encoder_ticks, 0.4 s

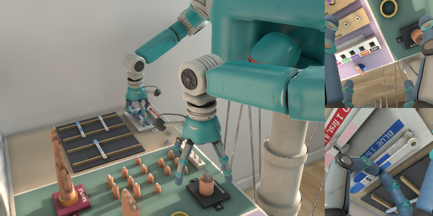R joints -50 48 17 113 53 -71 12, 79 -567 35, -2 -2 -100, 94 -34 -1, 5, tips 0 -9 111, 86 0 116, 0 10 112, -86 0 116. L joints 85 14 -81 94 -97 82 6, 350 -46 211, 0 0 -100, 0 -100 0, 126, tips 0 73 123, 73 0 123, 0 -73 123, -73 0 123. Torso joints 574. Base. Camera 817 310 666, -62 -62 -47, -69 72 -4
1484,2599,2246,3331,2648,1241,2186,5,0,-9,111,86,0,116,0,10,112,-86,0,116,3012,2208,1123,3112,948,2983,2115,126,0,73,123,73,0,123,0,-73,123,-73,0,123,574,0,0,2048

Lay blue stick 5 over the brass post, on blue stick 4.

1493,2589,2231,3316,2632,1256,2181,0,0,-7,110,86,0,116,0,5,108,-86,0,116,3012,2208,1123,3113,948,2983,2115,126,0,73,123,73,0,123,0,-73,123,-73,0,123,574,0,0,2048
